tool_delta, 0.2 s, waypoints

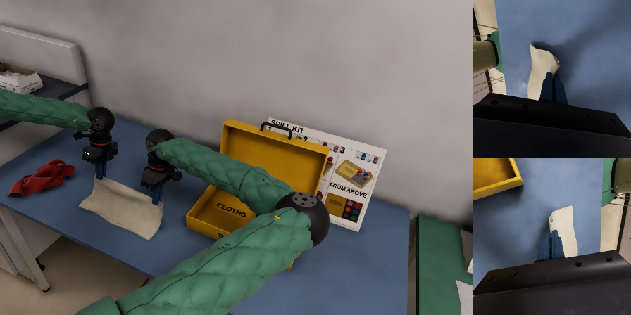R -217 777 755, -10 97 -20, -45 -23 -86, 2. L -433 776 864, -11 97 -21, 45 24 86, 2. Base. Camera 1634, 4 61 79, 100 -6 0

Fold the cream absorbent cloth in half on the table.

R500467522489500500498 L500533522512501500499
